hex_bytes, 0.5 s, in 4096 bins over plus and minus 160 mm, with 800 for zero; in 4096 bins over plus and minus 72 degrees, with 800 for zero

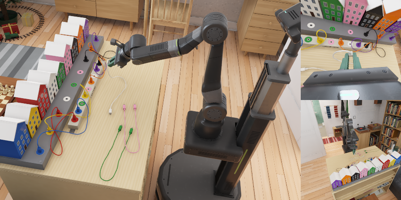R -135 937 1208, -60 75 28, 6 -30 95, 12. Base. Camera 1962, 5 70 71, 100 -7 0

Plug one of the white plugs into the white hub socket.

88B83FD4F8F980F960FFF800800800
